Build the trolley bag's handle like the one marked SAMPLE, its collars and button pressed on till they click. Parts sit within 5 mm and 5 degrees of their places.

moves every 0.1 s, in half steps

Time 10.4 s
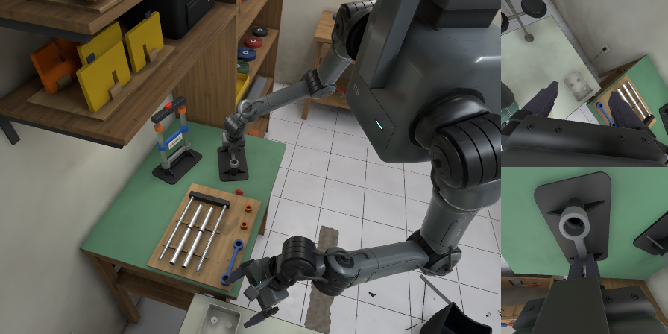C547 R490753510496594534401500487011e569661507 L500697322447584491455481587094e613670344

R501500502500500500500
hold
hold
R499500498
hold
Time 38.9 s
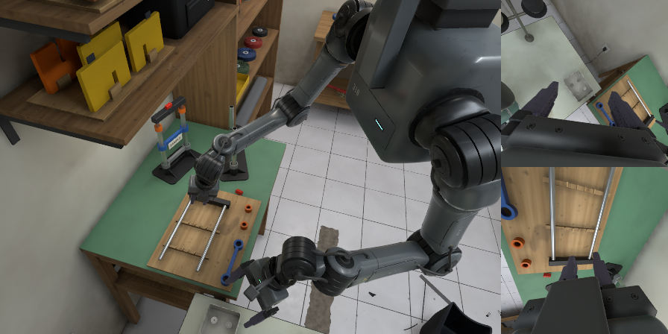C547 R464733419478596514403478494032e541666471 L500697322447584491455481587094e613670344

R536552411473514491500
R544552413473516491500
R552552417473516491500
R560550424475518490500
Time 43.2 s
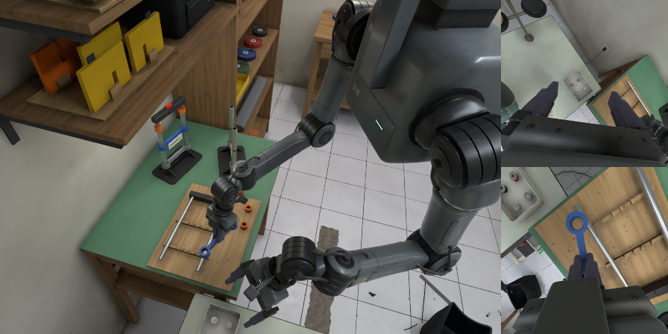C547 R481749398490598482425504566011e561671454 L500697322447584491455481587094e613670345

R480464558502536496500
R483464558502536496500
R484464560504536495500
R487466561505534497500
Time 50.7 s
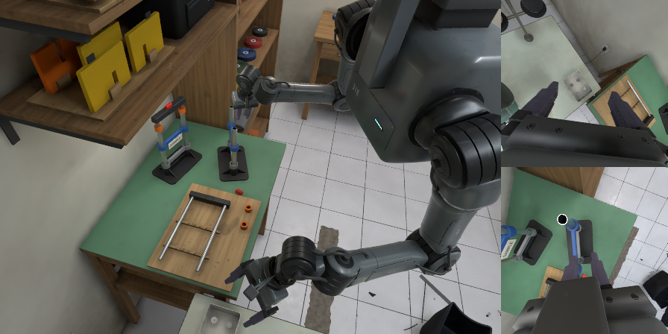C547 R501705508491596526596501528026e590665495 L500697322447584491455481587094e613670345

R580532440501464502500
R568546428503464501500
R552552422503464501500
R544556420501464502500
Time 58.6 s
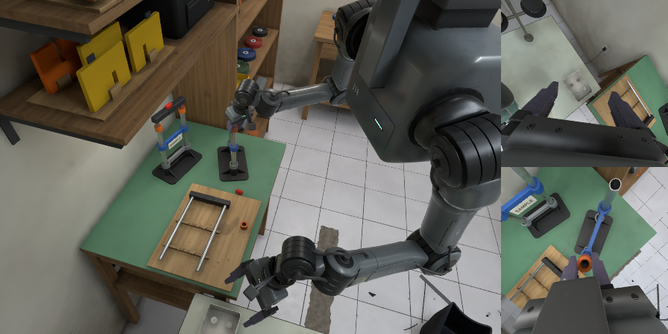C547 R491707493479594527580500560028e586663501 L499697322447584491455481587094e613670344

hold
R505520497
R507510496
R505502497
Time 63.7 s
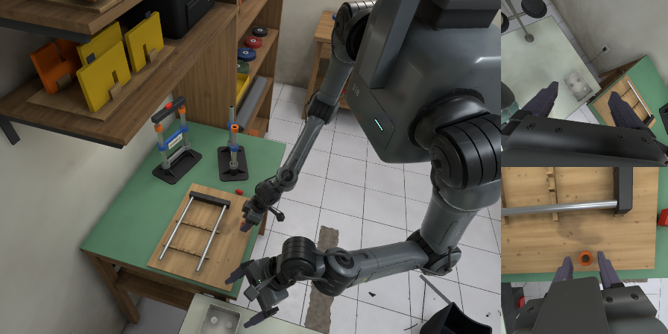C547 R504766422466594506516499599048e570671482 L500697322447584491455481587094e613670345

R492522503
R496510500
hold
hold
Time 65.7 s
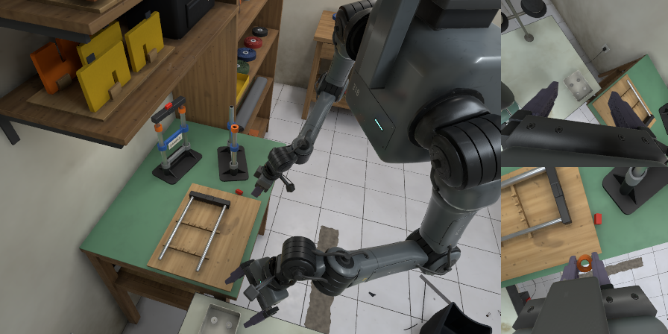C547 R515741447469594514541500591028e581661506 L500697322447584491455481587094e613670345

R504442595500524500500
R498442594501524502500
R492442592501524502500
R488444593500524500500
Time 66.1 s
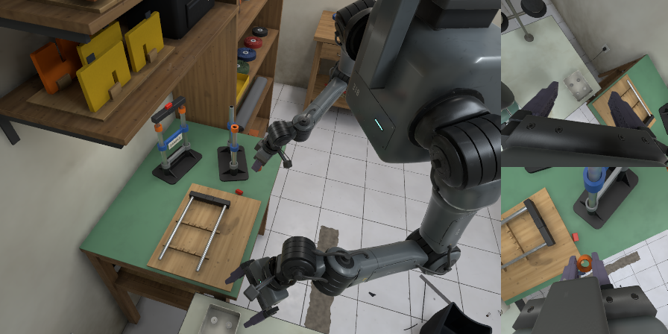C547 R514728468472594519557501582028e596654512 L500697322447584491455481587094e613670345

R488446593500522500500
R485446595503522501500
R480446598503524501500
R477446598503524501500
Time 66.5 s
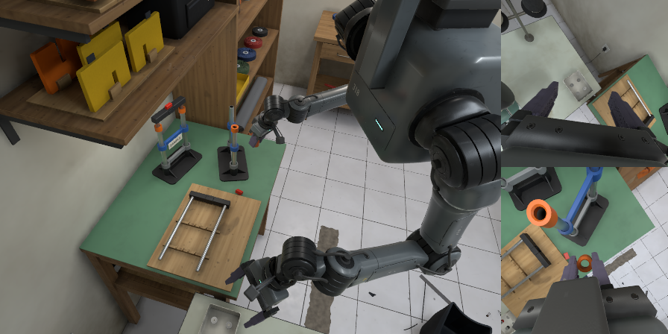C547 R511716489476594524570500571028e613657493 L500697322447584491455481587094e613670345

R475450594501524502500
R469450596501518502500
R463454595502510499500
R455458590502506499500
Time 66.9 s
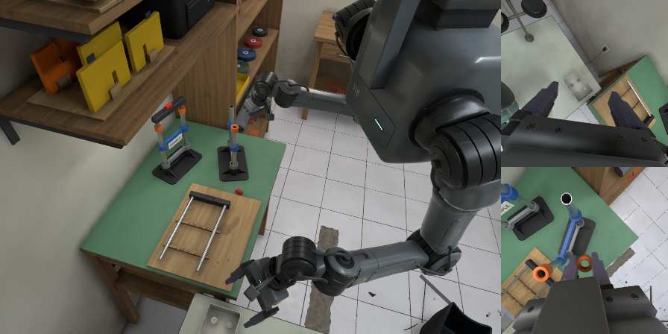C547 R506706509479594527579500561028e604666475 L500697322447584491455481587094e613670345

R449460587
R444470571
R443482555
R449492535
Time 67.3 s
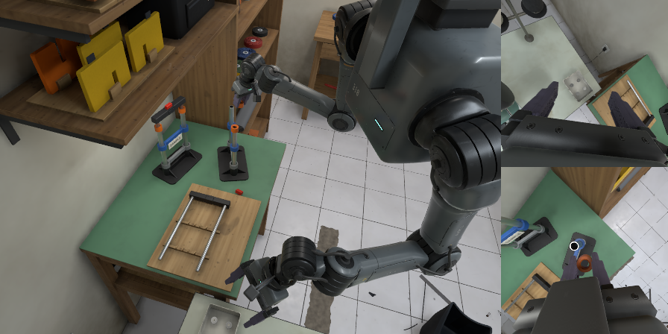C547 R494699525480594527580500560028e585671475 L500697322447584491455481587094e613670345

R459502517
R473506506
R483504499
R492502498
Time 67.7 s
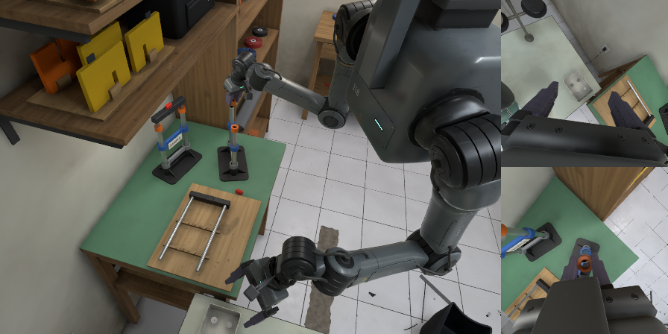C547 R487700528480594527580500560028e579671479 L500697322447584491455481587094e613670345

hold
hold
R498510501
R498520501498500501500
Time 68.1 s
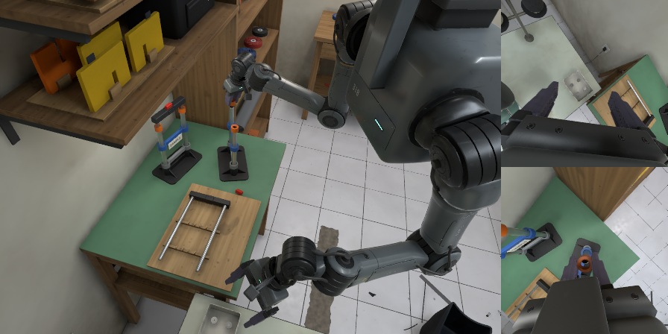C547 R487701528480594527580500560028e579671478 L500697322447584491455481587094e613670345

R498520501
R499514498
R500512500
R500512500
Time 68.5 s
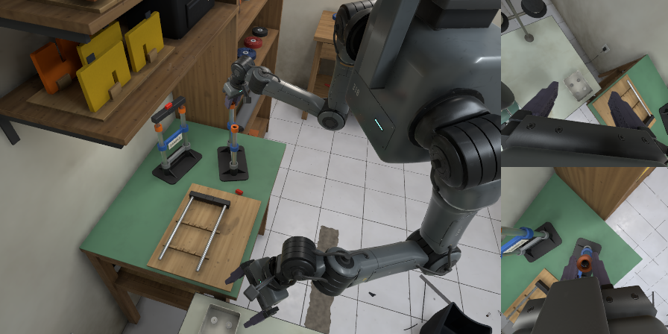C547 R487704528479594527580500560028e579672477 L500697322447584491455481587094e613670345

R500512500
R500512500
R500516500
R500518500
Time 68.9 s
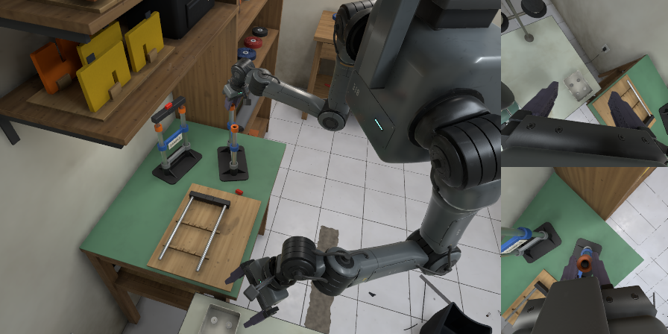C547 R486706528479594527580501560028e579672476 L500697322447584491455481587094e613670345

R503524498
R503528498
R505530497
hold
R507522496
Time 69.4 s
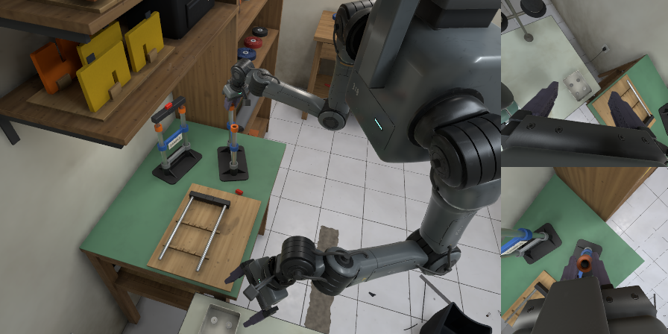C547 R486707528478594528580501560028e579672476 L499697322447584491455481587094e613670344

R507514496
R505506497
R502500496
R502496499
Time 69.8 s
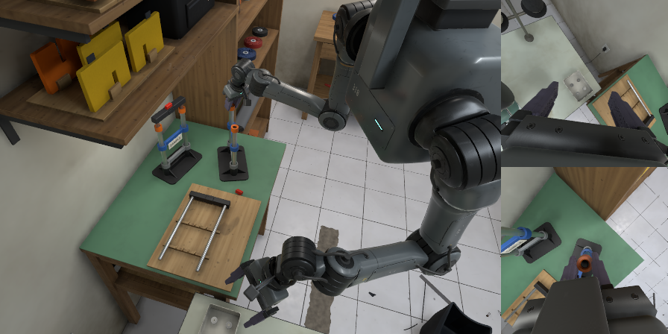C547 R487707528479594527580500560028e579672476 L500697322447584491455481587094e613670345

R502496499
hold
hold
hold
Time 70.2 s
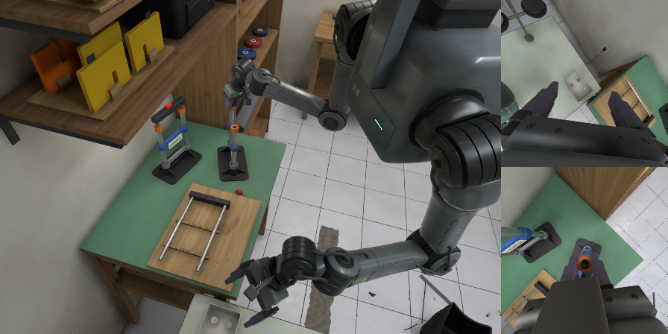C547 R487706528479594527580501560028e579672476 L500697322447584491455481587094e613670345

R500502500 L497486518500500496500
R500504500500500500516 L495470537499498491500
L495458548498498489500
R501496497 L497454552497498488500
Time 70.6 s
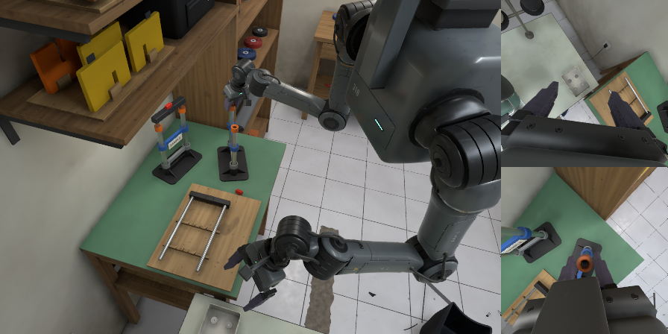C547 R487707527479594527580501560042e579672476 L499689330453587490453485587094e610671340

R506472494 L496458550498498489500
R505450485499498498500 L495464541499498491500
R478452473499492498500 L497476528500498493500
R448468462500486500500 L496486517501498494500
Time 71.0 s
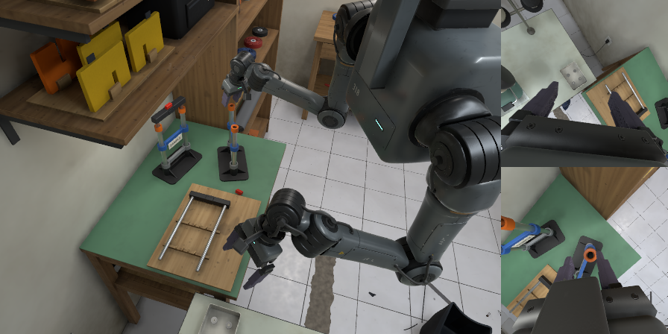C547 R484697523478594526577500564044e578671478 L498683338458590488450489586094e601672339

R435494442500484500500 L498494508
R437518424500482500503
R448534415500480500500
R456540412500480500500
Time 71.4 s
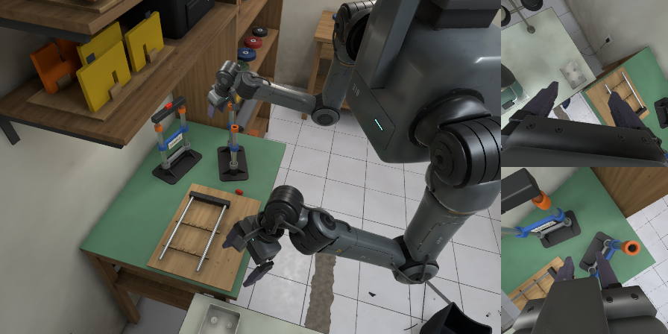C547 R471702506475594523567500574044e572671481 L498682338459590488450489586094e600673340

R460542411498480501500
R464546409498480501500
R470550408500480500500
R474550410500480500500
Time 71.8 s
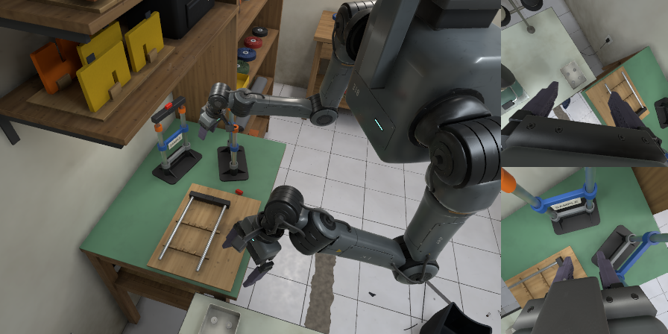C547 R464712486472594519556499583047e569671481 L498682339459590488450489586094e600673340

R476550411498480501500
R478552410498480501500
R481554410500480500500
R484554411500480500500
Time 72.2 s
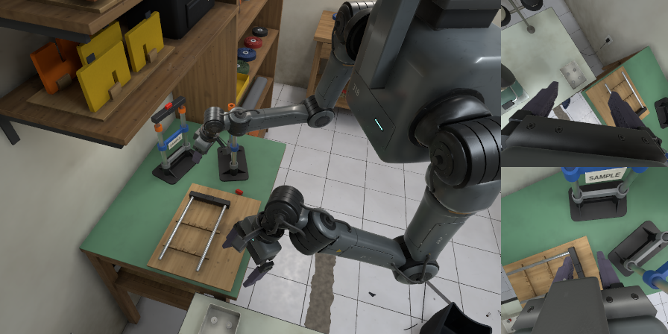C547 R459724466470594515542499591047e564671479 L498682339459590488450489586094e600673340

R488556410498480501500
R490558409498480501500
R495558411498480501500
R498558411500480500500
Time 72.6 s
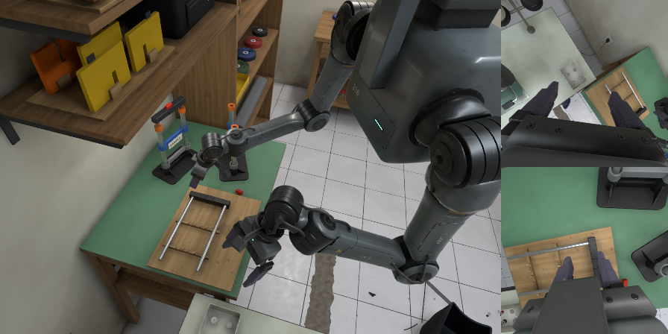C547 R457737446467594509528500596047e559671473 L498682338459590488450489586094e600673340

R506560413500480500500e476498477
R511560417498480501500
R517554430498482501500
R523546440500484500500
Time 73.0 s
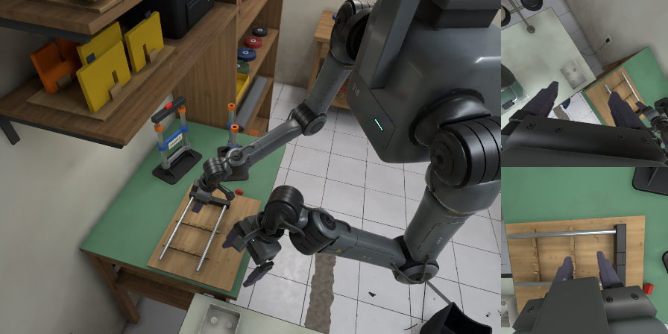C547 R460750429466594505514500599047e555671468 L498682338459590488450489586094e600673340

R525536458500488500500
R525526477500492500500
R521516489
R513508494500496500500
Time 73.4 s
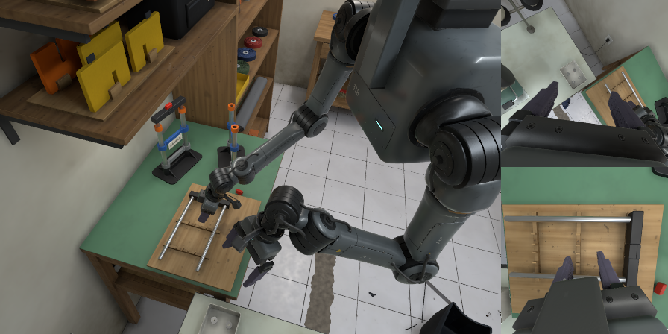C547 R465755424466594503509500600047e556671466 L498682339459590488450489586094e600673340

R505502497
hold
hold
B500500499
B498500489
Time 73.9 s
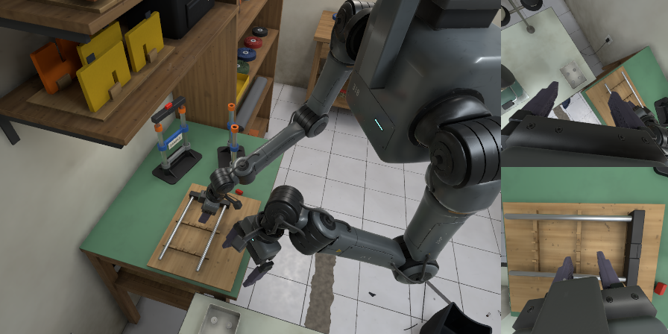C547 R466755424466594503508500600047e557671466 L498682339459590488450489586094e600673340

B494502472
B491503455
B490504447
B490504447
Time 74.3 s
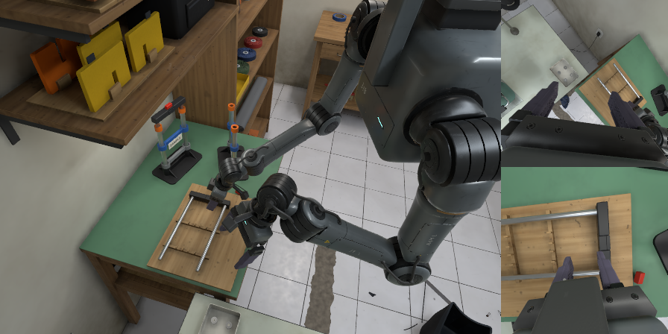C547 R474755441467594508522500598047e568671469 L494682352458590494463489592094e595673339

R499500498 B491503456
B494502473
hold
hold
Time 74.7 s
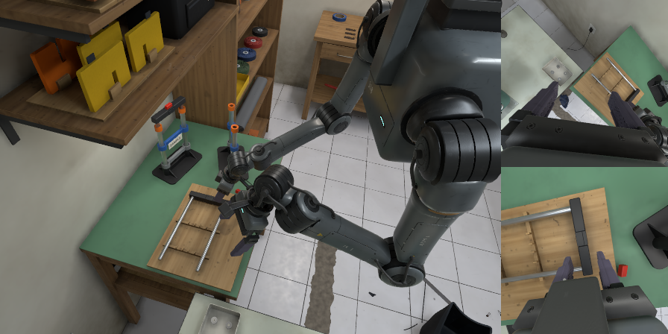C547 R479755448467594510528500596047e577671470 L493682358457590497469489594094e592673338

hold
hold
hold
hold
R490524504
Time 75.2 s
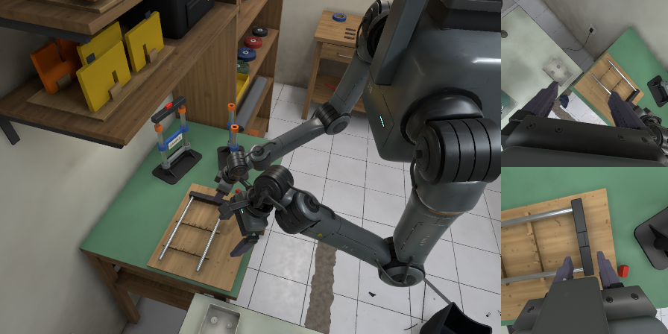C547 R478755448467594510528500596047e576671470 L493682358457590497469489594094e592673338

R483548506
R480546506
R484536505
R490530504
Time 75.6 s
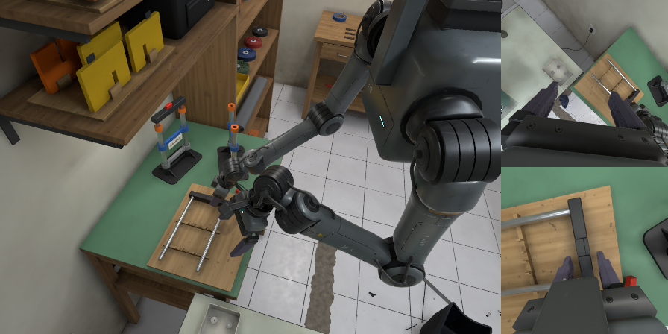C547 R475765449467594510528500596047e569670467 L493682358457590497469489594094e592673338

R492524503
hold
R498502501
hold
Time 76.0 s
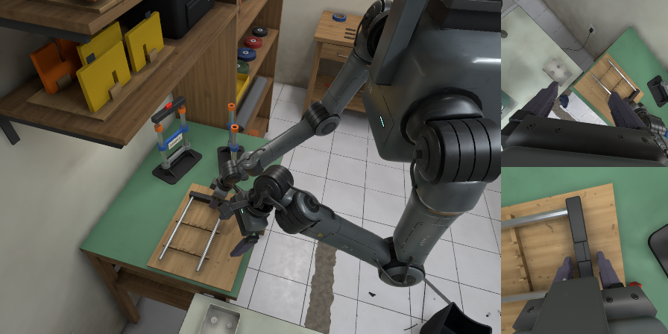C547 R474768450467594510528500596047e566669465 L493682358457590497469489594094e592673338

R500502500500500500460
R500500500500500500460
R500500500500500500460
hold
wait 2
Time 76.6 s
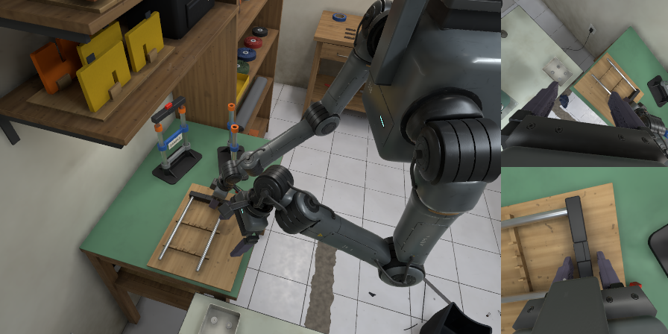C547 R474768450467594510528500596047e566669465 L493682358457590497469489594094e592673338

hold
R500500500500500500460
hold
hold
R500496500
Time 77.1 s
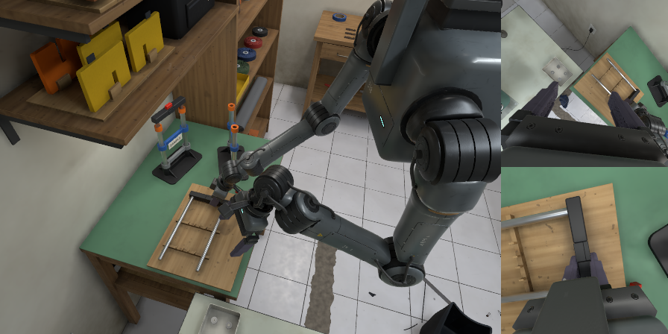C547 R473768450467594510528500596024e566669465 L493682358457590497469489594094e592673338

R500470500
R499440503504496502500
R499422510512488511500
R502418518518480517500
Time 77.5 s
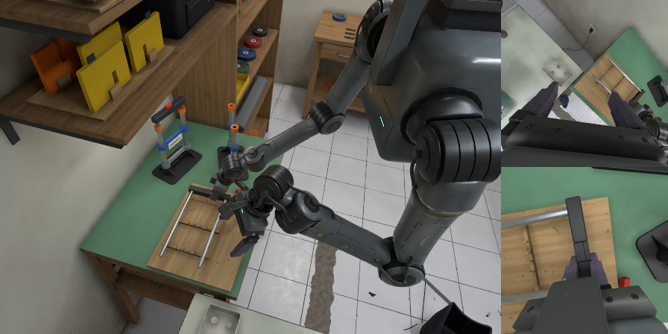C547 R474757451464592513524496597024e572670471 L492682358457590497469489594094e592673338

R505418523519476519500
R506418527522476519500
R508420528522476519500
R508422528519476519500
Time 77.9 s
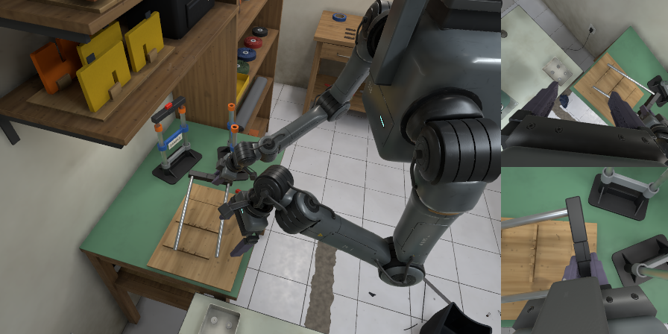C547 R475739456448583519507482598024e579669488 L493682358457590497469489594094e592673338

R509422530519478519500e505470587
R510420531522478519500
R510420534522476519500
R510422531521476518500
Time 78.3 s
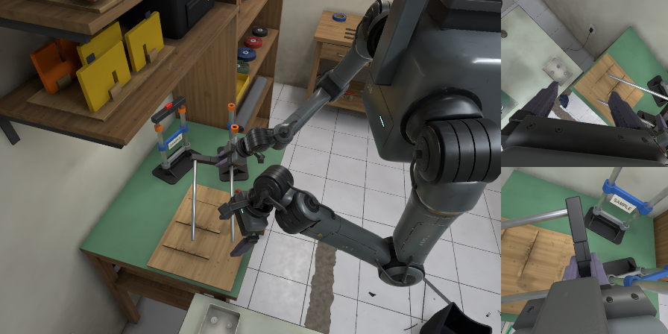C547 R478721463433572520493466594024e580661507 L493682358457590497469489594094e592673338

R512424533521478518500
R512422533520478520500
R512422533520478520500
R512422533522476519500
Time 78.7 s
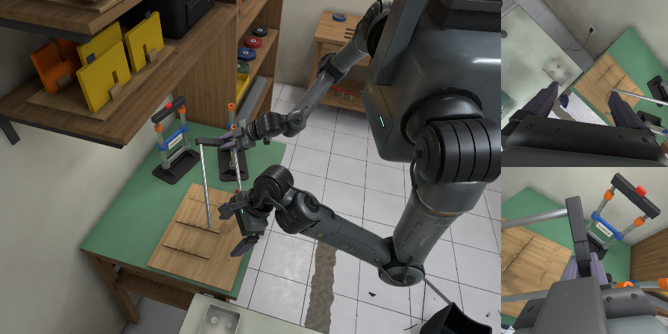C547 R481704471421558518482450585024e582651521 L493682358457590497469488594094e592673338

R512422533522476519500
R513422535521478518500
R514424534521478518500
R514424534520476520500
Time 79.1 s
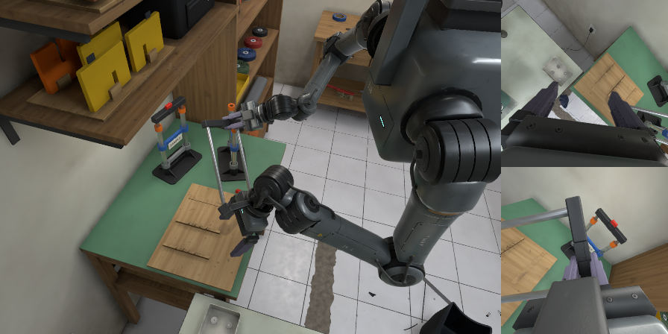C547 R484686478411544511476434571024e586638533 L493682358457590497469489594094e592673338

R514424534520476520500
R514422534522476519500
R515424535521476518500
R515426535519478519500
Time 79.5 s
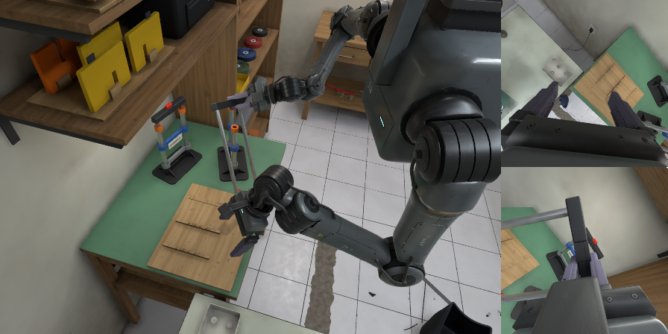C547 R487669486405530500475420554024e590618544 L493682358457590497469489594094e592673338

R515424535520478520500
R515424535522476519500
R516426537521476518500
R516426537521476518500
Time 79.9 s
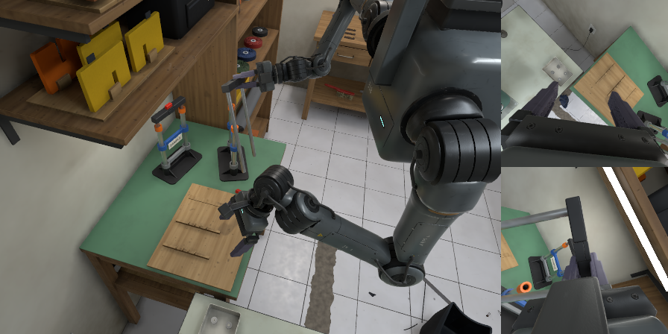C547 R491653494403517486479409536024e593593550 L493682358457590497469488594094e592673338

R516426537522476519500
R516428537522478519500e512404492
R516430540520478520500
R514432541519478519500
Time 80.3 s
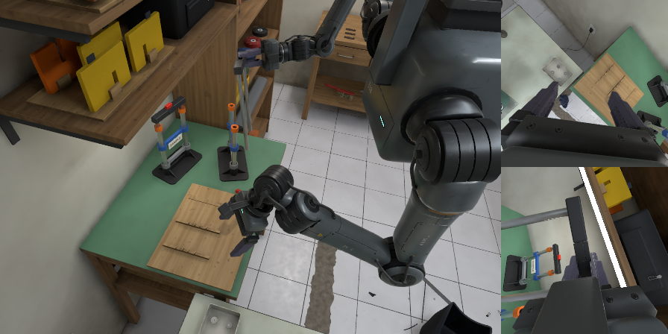C547 R495637502405507470488402517024e595571548 L493682358457590497469488594094e592673338

R511440540520480516500
R508450538516482514500
R502470529512486511500
R496486524508490509500
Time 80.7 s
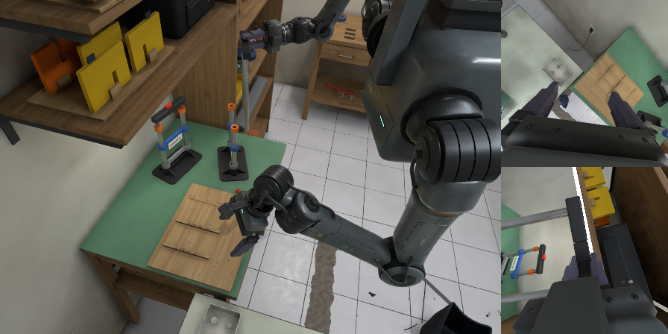C547 R497626510410502457497400503024e596560545 L493682358457590497469488594094e593673338

R495498515504494507500
R494504506502498503500
R497506502501500502500
R498502501
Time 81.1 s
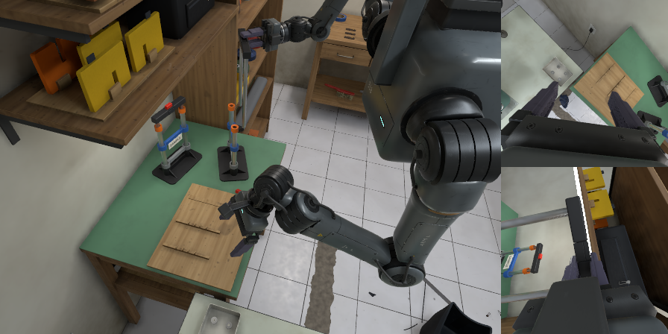C547 R496627512411500455500400500024e596562546 L493682358457590497469489594094e592673338

R498500501
hold
hold
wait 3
R499498498
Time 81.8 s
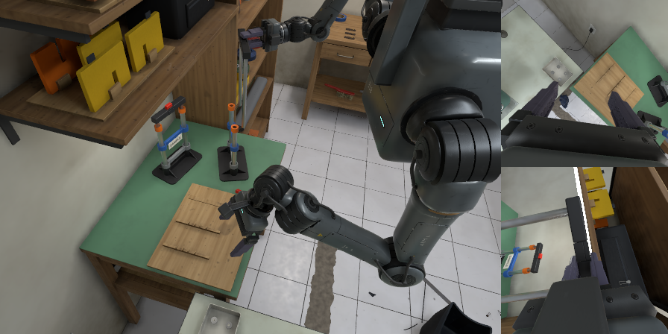C547 R496627512411500455500400500024e596563546 L493682358457590497469489594094e592673338

hold
hold
hold
R489500502500498500500
R479502504
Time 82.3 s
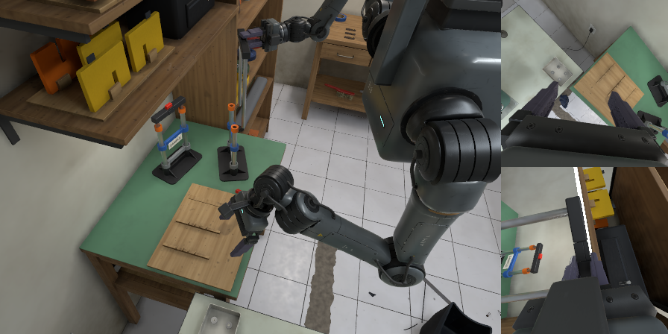C547 R495627512411500454500400500024e596563546 L493682358457590497469489594094e592673338

R474500507499498503500
R474498507
R478498507500500500500
R482500505
